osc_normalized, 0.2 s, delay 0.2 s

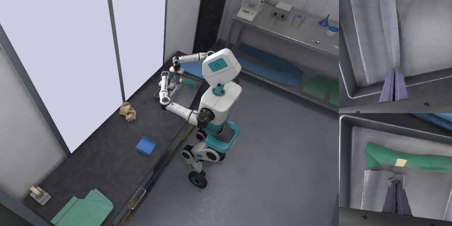R 543 -210 42, -14 -3 -99, -97 -20 14, 2. L 504 7 44, -14 -2 -99, -97 -20 14, 2. Base. Camera -290 1231 1639, 33 -53 -78, -81 -58 6

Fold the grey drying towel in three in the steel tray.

[0.000, 0.000, 0.000, 0.000, 0.000, 0.000, 0.94, 0.000, 0.000, 0.000, 0.000, 0.000, 0.000, 0.92, 0.000, 0.000, 0.000]
